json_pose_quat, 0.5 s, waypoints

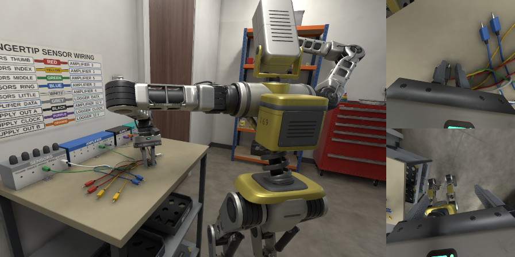R 290 -180 352, 0 0 -100, 0 -100 0, 110. L 177 447 17, -30 -8 -95, -25 97 0, 22. Base. Camera -596 425 388, 94 -20 -27, -20 -98 4
{"right": {"position": [0.290, -0.180, 0.352], "rotation": [0.001, -1.000, 0.001, 0.000], "gripper": 0.110}, "left": {"position": [0.177, 0.447, 0.017], "rotation": [0.155, 0.125, -0.980, 0.020], "gripper": 0.022}, "base": [0.000, 0.000, 0.000]}

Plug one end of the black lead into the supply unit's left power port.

{"left": {"position": [0.195, 0.452, 0.017], "gripper": 0.000}}
